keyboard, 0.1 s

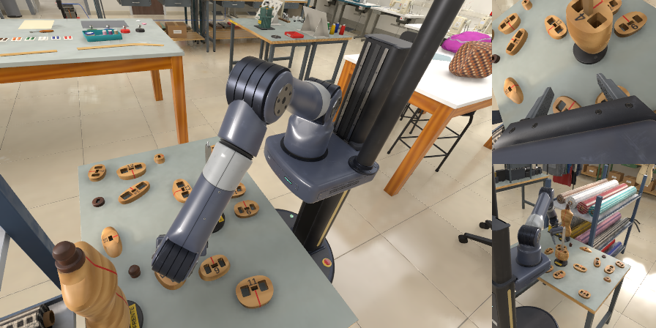R -110 603 378, -9 75 65, 99 1 12, 86. Base. Camera 1448, 6 65 76, 100 -9 0

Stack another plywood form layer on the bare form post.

> a1 f4 s8 q4
